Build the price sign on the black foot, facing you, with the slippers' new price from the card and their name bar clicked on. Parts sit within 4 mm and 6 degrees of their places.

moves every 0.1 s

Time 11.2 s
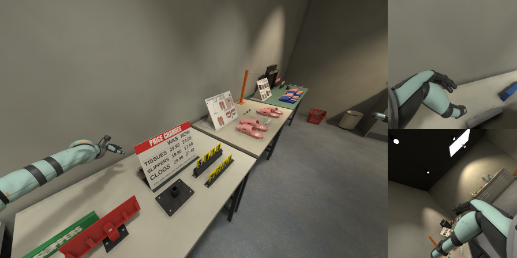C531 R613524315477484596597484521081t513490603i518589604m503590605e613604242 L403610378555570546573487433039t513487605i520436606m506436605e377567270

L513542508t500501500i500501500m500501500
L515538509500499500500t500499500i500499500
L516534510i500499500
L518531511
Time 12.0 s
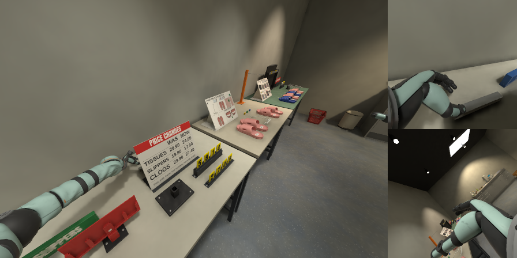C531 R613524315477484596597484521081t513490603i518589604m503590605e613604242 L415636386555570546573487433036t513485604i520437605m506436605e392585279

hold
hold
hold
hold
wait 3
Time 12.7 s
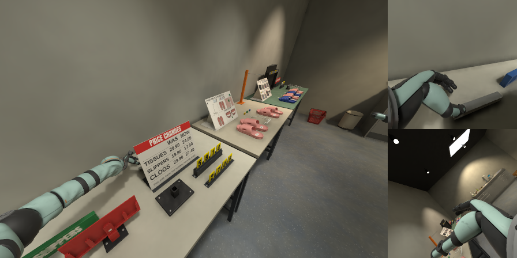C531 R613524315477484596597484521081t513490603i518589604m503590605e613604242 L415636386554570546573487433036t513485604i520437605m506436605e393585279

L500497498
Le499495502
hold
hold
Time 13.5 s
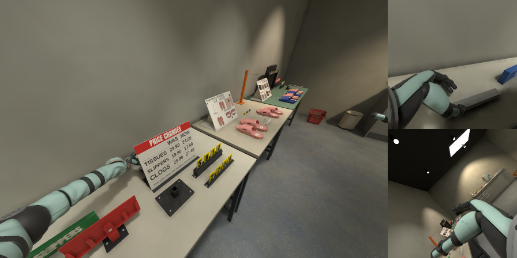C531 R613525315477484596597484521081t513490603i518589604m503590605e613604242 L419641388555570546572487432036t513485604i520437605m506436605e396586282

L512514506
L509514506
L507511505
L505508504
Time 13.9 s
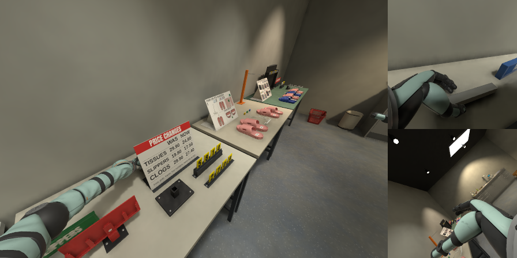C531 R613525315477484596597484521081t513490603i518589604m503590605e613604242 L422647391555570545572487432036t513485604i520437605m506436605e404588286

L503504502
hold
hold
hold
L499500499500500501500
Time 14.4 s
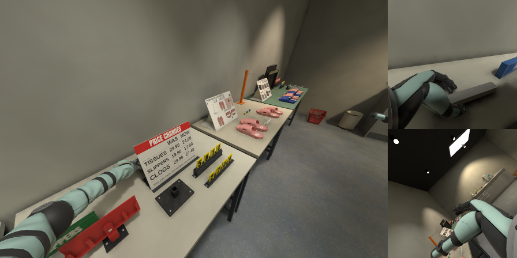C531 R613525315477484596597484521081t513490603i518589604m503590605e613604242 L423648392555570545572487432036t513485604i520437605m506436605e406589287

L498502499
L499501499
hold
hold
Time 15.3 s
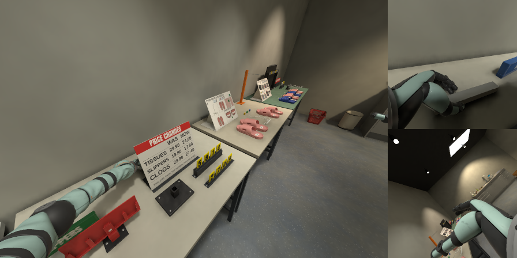C531 R613525315477484596597484521081t513490603i518589604m503590605e613604242 L423648392554570546572488432027t513481605i520441605m506441605e407589287

Lt500496500i500504500m500504500
Lt500496500i500504500m500504500
Lt500495500i500504500m499504501
Li500504500m499504501
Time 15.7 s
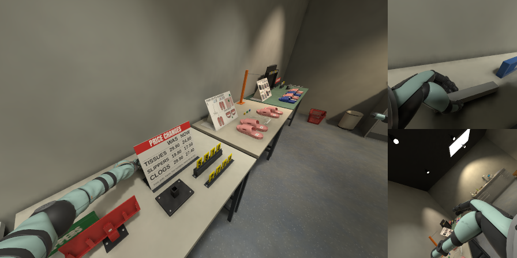C531 R613525315477484596597484521081t513490603i518589604m503590605e613604242 L423648392554570546572488432019t513477605i520446605m506445605e407589287

Lt499500500i500504500m500502500
Lt500499500i500501500m500501500
Lt500492498i500502499m500503499
Lt501484495i499504498m499506498
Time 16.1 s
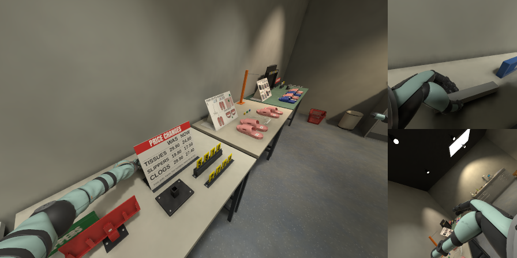C531 R613525315477484596597484521081t513490603i518589604m503590605e613604242 L423648392554570545572488432017t513476605i520447605m506446605e407589287

Lt502480494i499507498m499508497
Lt502482494i499508498
Lm499509496
Li499509497
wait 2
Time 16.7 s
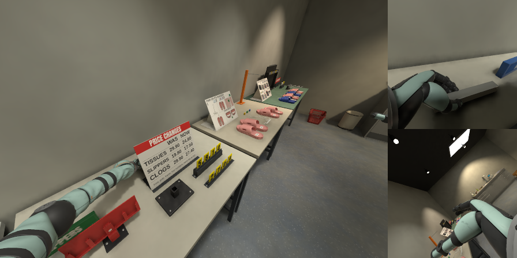C531 R613525315477484596597484521081t513490603i518589604m503590605e613604242 L423648392555570545572488432015t513474604i520447605m505446605e407589287

L498497497
L496491495
L491485493500500501500t501486496i499507498m500507498
L485482490500501502500t501489496i499506498m500506498
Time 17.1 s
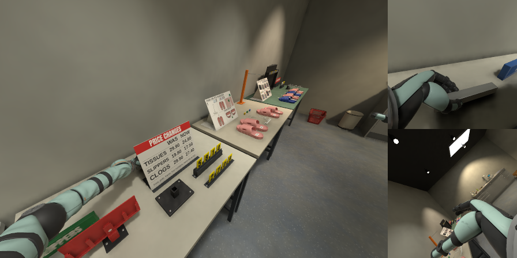C531 R613525315477484596597484521081t513490603i518589604m503590605e613604242 L420645390553571545572489432015t513474604i520447605m505446605e402588285

L479480487500503503500
L471480485500505506500t501487496i499507498
L472484486500505506500t501484495m500507497
L480488489500504504500t501483494i499508497m500508497
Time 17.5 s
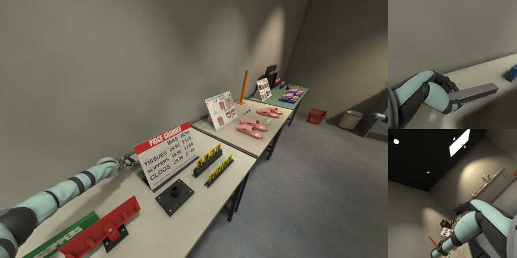C531 R613524315477484596597484521081t513490603i518589604m503590605e613604242 L409638384550575542569494428015t513474604i520447605m505446605e391583279

L488492493500503503500t501488497i499506498m500506498
hold
hold
hold
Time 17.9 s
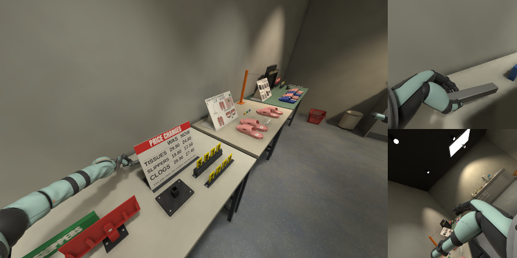C531 R613525315477484596597484521081t513490603i518589604m503590605e613604242 L407637383550577541568496426015t513475604i520447605m506446605e388581278

hold
hold
R495502502499497497500 L500495492500502503500
R490507507498494494500 L500491484500505507500e486491490
R485511511497491492500 L499487476500508511500
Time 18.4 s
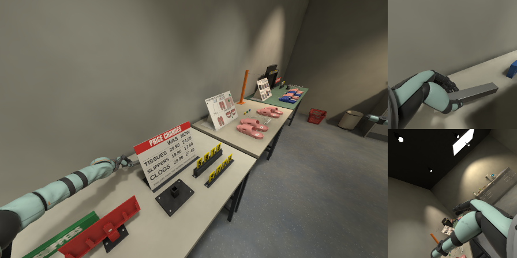C531 R611526317472487595595480525081t513490603i518589604m503590605e613604240 L407635380547579539565499424015t513475604i520447605m506446605e385579275

R481514514496488489500 L498484471500510513500t502486496
R479516515496487488500 L499483469500511514500t502484495i499507498m499507497
R479516515496486488500 L499483468500511515500t502483494i498508497m499508497
R479516516496486488500 L499484468499511515500
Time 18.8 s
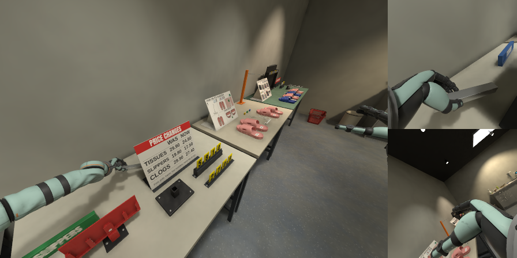C531 R601534324453499588583467544081t513490603i518589604m503590605e615603235 L405629367534588533551513415015t513474604i520447605m505446605e376572266

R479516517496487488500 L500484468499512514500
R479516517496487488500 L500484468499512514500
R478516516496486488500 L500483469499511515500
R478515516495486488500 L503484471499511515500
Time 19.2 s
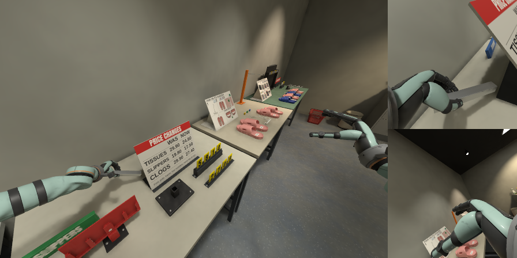C531 R591542332438514577565456561081t513490603i518589604m503590605e620597233 L405622353518594528532522408015t513474604i519447605m505446605e370563257

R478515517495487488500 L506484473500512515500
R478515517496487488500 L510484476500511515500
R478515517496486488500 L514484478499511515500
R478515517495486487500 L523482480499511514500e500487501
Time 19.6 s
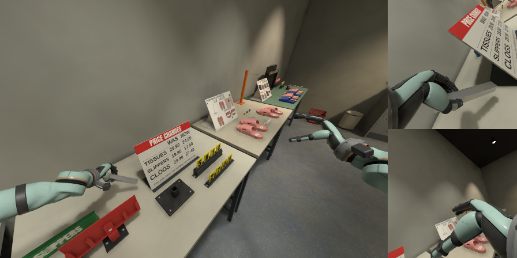C531 R581550340427531561542450576081t513490603i518589604m503590605e628583236 L409616343500596527510526404015t514474604i519447605m505446605e367556253

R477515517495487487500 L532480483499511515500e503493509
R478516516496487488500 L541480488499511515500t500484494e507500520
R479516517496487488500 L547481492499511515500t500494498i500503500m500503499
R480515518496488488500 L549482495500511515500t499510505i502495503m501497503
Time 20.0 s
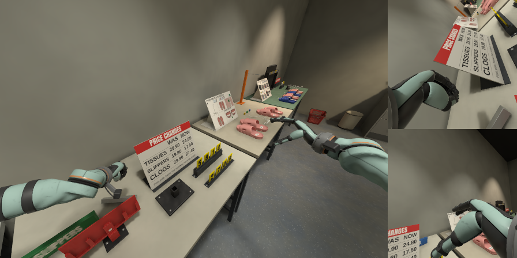C531 R570558347424549543516450585081t513490603i518589604m503590605e631565245 L425607337482595527488525404000t514461600i518453603m505454602e370555261

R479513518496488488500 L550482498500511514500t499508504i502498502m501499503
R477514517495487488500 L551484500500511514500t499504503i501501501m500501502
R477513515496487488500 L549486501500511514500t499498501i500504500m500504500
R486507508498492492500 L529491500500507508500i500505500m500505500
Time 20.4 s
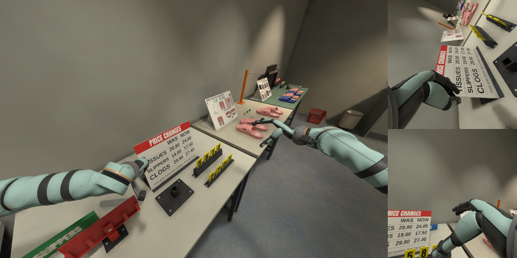C531 R561566355428565525491455589081t513490603i518589604m503590605e625569259 L447600337467589532467520408001t513467604i520452605m505454605e383561279

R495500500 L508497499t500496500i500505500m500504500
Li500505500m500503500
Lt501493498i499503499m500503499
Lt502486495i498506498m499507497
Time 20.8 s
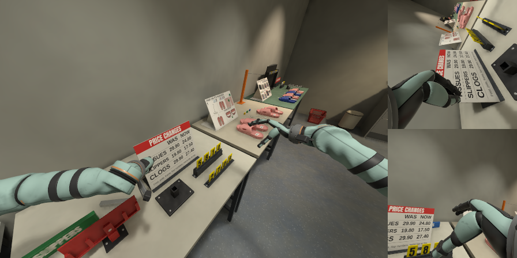C531 R560566355429566524488455589081t513490603i518589604m503590605e625569261 L449600337466588532465520409000t513465605i520457605m506457605e384561281

L499499500t501490496i499503498m499505497
Lt500496499i500501499m500502499
R496501502499498498500 L494502499499499497500t500502500i500497500m500497500
R491504505499495496500 L485506498498497494500t500512501i501489501m501488501
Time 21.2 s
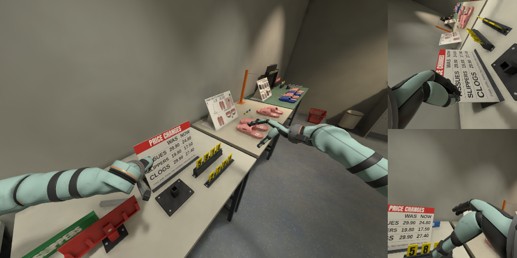C531 R559567355430567522486456589081t513490603i518589604m503590605e624569262 L448600337467589531466520408000t513464604i520456605m505457605e383561279

R484508510498492493500 L474510497496496489500t500520500i500482501m501482500
R479512514497490490500 L466515497494494485500t500519500i500483500m500482500
R476514516496489489500 L462518497494493484500
R476514516496488488500 L462517497494493484500t500506500
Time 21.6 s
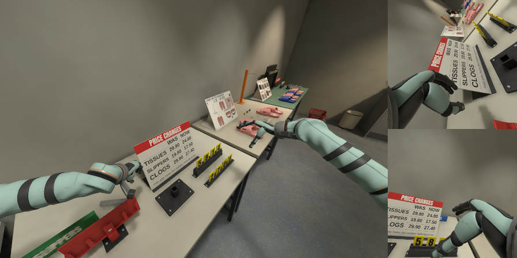C531 R551573361437577509468464587081t513490603i518589604m503590605e616570274 L436608336483596522478518404032t513483604i520438606m506438605e373559266

R477514516497488488500 L462517497494493483500
R478514516497489489500 L463517496494493483500
R478514516497489489500 L464517496494494484500
R478514516497489488500 L465519497494494484500
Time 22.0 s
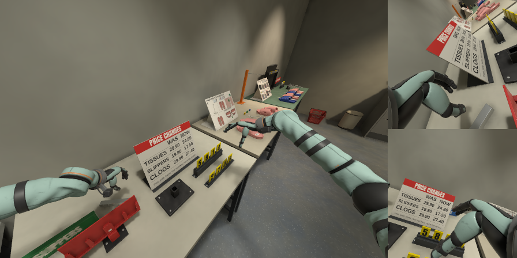C531 R542581369451587493446476581081t513490603i518589604m503590605e603568288 L420616335507599512492512401036t513485605i520436605m505436605e367554253

R477515516496489488500 L469522497494493483500
R477514516496489489500 L473524497494493483500
R481511512498491491500 L478526498495493484500
R487508508499493493500 L485529498495493485500
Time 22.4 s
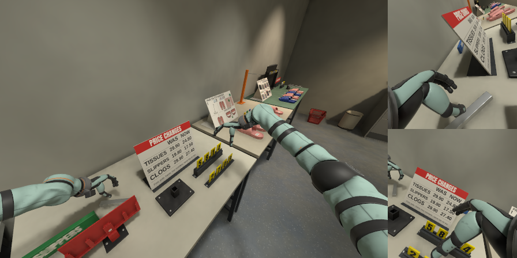C531 R533588375467593481430490571081t513490603i518589604m503590605e585563299 L408628333531595505504503400036t513485605i520436605m505436605e366554248

R494504504499496496500 L492526498495494487500e503510509
L497520499496496490500e503507509
L499510499498497495500
L501502499
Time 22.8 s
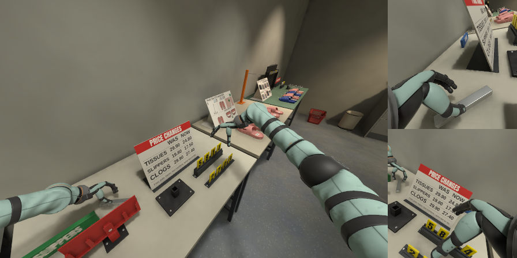C531 R531589376472594479427493569081t513490603i518589604m503590605e580561301 L406637333545589502511496401036t513485605i520436605m505436605e367557251

L501499499500500500500
hold
L501498499
hold
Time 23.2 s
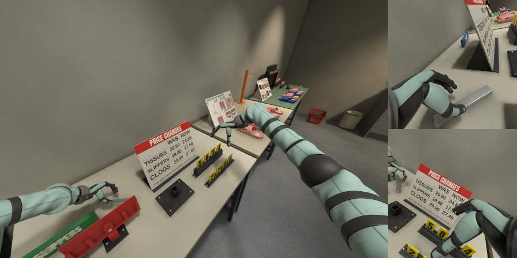C531 R531589376472594479428493569081t513490603i518589604m503590605e580561301 L406637333545589502511496401036t513485605i520436605m505436605e367557251

hold
hold
R502498498 L502498498
R502497497 L503498498
R502497497
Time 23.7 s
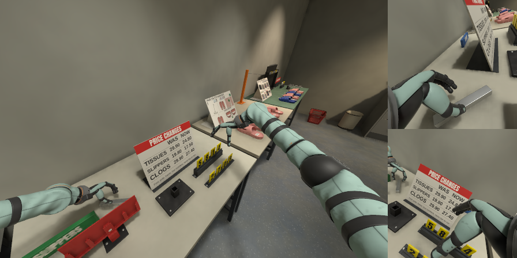C531 R531589376471594479428493569081t513490603i518589604m503590605e581561301 L406637333545589502511496401036t513485605i520436605m505436605e367557251

hold
hold
L502505499
L502512499
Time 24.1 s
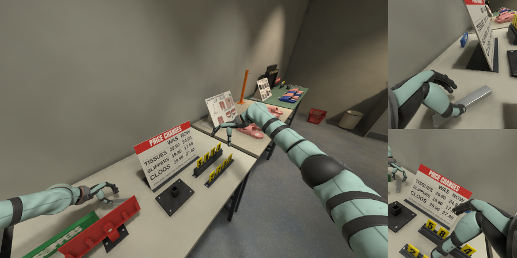C531 R531589376471594479428493569081t513490603i518589604m503590605e581561301 L406638333545589502511496401036t513485605i520436605m505436605e367558252

L502515500501500500500
L502517499
L501516498
L501512499
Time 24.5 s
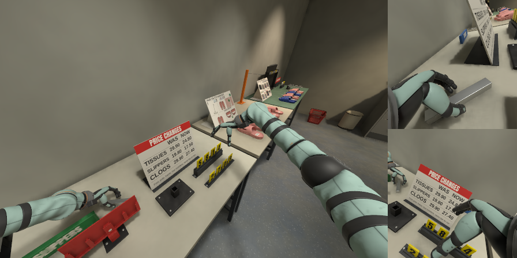C531 R531589376471594479428493569081t513490603i518589604m503590605e581561301 L407646333546589502511497401036t513485605i520436605m505436605e368564253

L501506499
hold
hold
R501499498 Lt500496500i500503500m500503500
Lt500494500i500505500m500505500
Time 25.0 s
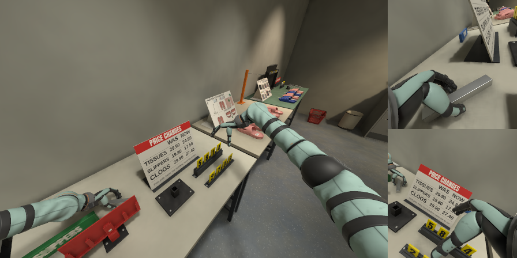C531 R531589376471594479428493569081t513490603i518589604m503590605e581561301 L407648333545589502511497401033t513483605i520438605m505438605e369565253

Lt500494500i500505500m500505500
Lt500495500i500505500m500505500
Lt500495500i500505500m500505500
Lt500495500i500505500m500505500
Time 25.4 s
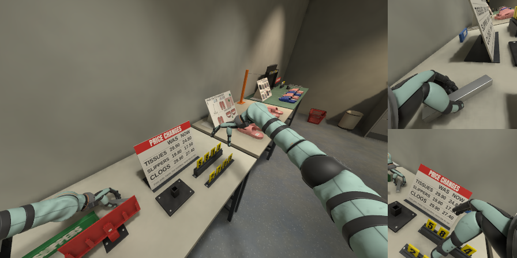C531 R531589376471594479428493569081t513490603i518589604m503590605e581561301 L407648333545589502511497401020t513477605i520444605m505444605e369565253

Lt500496500i500506500m500505500
Lt500499500i500506500m500505500
Lt500496499i499502499m500502499
Lt501489497i499503498m500503498
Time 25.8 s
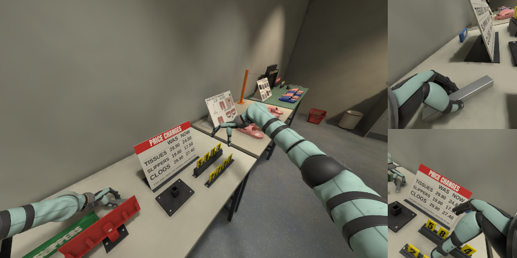C531 R531589376471594479428493569081t513490603i518589604m503590605e581561301 L407648333545589502511497401017t513477605i520447606m505447606e369565253

Lt501483495i499505498m500505497
Li499506498
Lt501485495i499508498m499507497
hold
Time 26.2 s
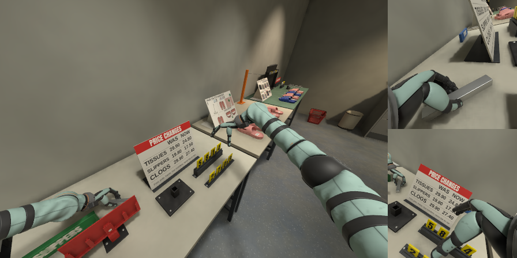C531 R531589376471594479428493569081t513490603i518589604m503590605e581561301 L407648333545589502511497401015t513474604i520447605m505446605e369565253

hold
hold
L501497499
L501490499
L502482499500501501500
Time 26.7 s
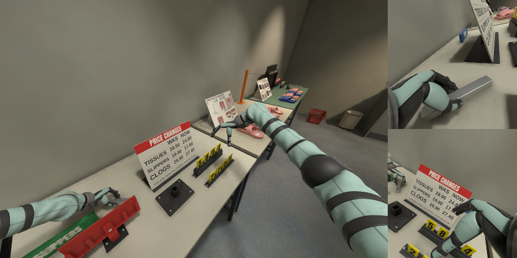C531 R531589376471594479428493569081t513490603i518589604m503590605e581561301 L407647333545589502511497401015t513474604i520447605m505446605e369564253

L503472498502503505500
L503465499504505510500
L504465499504506513500
L507468498505506515500
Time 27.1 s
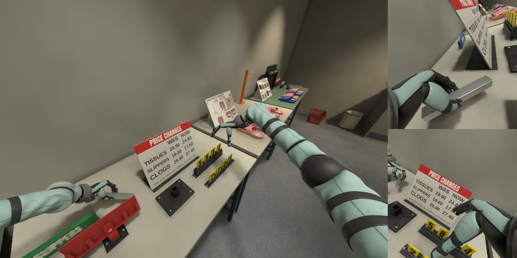C531 R531589376471594479428493569081t513490603i518589604m503590605e581561301 L407634333533594504505502400015t513474604i520447605m505446605e367557250

L512472499505507516500
L516475500505508515500
L523477501505507515500
L529477502506507516500
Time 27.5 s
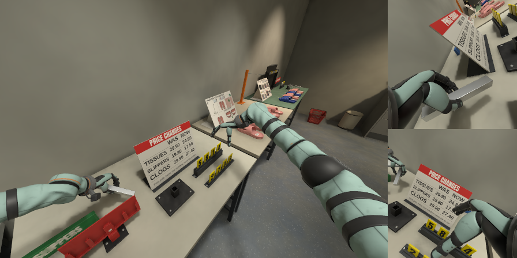C531 R531589376471594479428493569081t513490603i518589604m503590605e581561301 L413623334510599510493510401015t513474604i520447605m505446605e367554250

L535479502505507515500
L539480502505507515500
L539483502505507515500
L538485502505507515500
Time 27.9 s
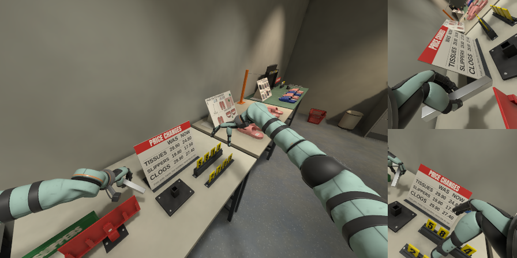C531 R531589376471594479428493569081t513490603i518589604m503590605e581561301 L428615336488598518479515403015t513474604i520447605m505446605e371559260

L537485502505507515500e520512534
L538485501505507515500e524511536
L543484502505506515500e530513540
L547483503505506514500e538512542
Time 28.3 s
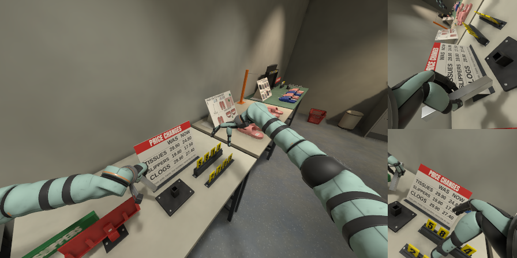C531 R531589376472594479428493569081t513490603i518589604m503590605e581561301 L445608337469591527465516408015t513474604i520447605m505446605e381565276

L547483504505507514500e542509540
L545484503505507515500e544506536
L539487502505507516500e542504530
L533489501506507516500e537501523
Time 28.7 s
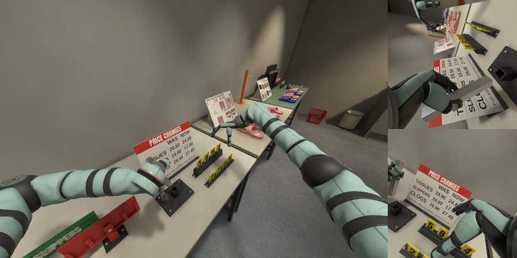C531 R531589376471594479428493569081t513490603i518589604m503590605e581561301 L464602340452579538452513413015t513474604i520447605m505446605e400568292

L525493500506507515500
L519496500506507515500
L516502501505507515500
L513508502505507515500
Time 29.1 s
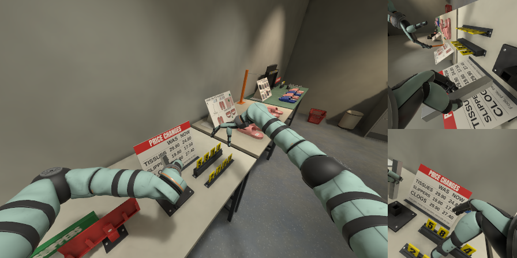C531 R531589376471594479428493569081t513490603i518589604m503590605e581561301 L473601341440562550441507420015t513474604i520447605m505446605e412569298

L509516500505506513500
L506521499504505511500
L503520499503504508500
L501516498502503505500e505502501
